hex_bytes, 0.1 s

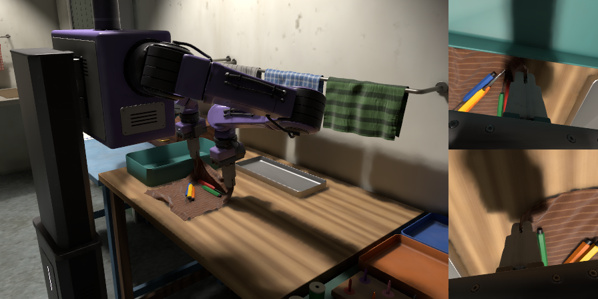R 13 477 1106, 8 99 6, -79 10 -61, 3. L -106 441 1267, 8 99 6, 79 -10 60, 3. Base. Camera 536, 0 32 95, 100 1 0

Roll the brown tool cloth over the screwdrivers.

8067D58137A980B800F487FE84F8318747F17FFF46800800800
